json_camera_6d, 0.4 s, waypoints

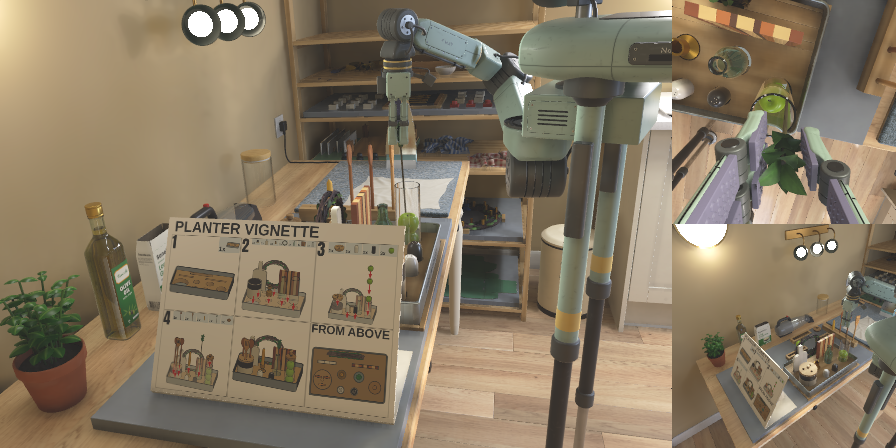R 146 -210 1330, 5 92 39, 4 -39 92, 25. Base. Camera 625, -7 -93 -37
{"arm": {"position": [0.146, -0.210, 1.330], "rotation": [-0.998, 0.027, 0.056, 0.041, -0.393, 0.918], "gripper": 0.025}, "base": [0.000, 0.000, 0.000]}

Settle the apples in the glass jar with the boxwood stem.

{"arm": {"position": [0.145, -0.214, 1.327], "rotation": [-0.998, 0.027, 0.056, 0.041, -0.390, 0.920], "gripper": 0.014}, "base": [0.000, 0.000, 0.000]}
